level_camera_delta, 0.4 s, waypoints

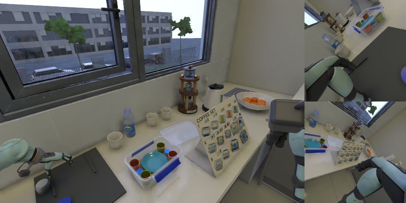R 186 182 152, 0 100 -1, 38 0 93, 81, tips 13 -10 103, 18 89 104, 3 90 105. L -441 538 454, 1 100 0, -69 1 -72, 68, tips 12 1 104, 18 -80 105, 4 -79 105. Base. Camera 1394, -2 43 90, 100 5 0

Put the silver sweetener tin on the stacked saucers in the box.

L403532479499477501499t500500500i500500500m500500500 B500500500
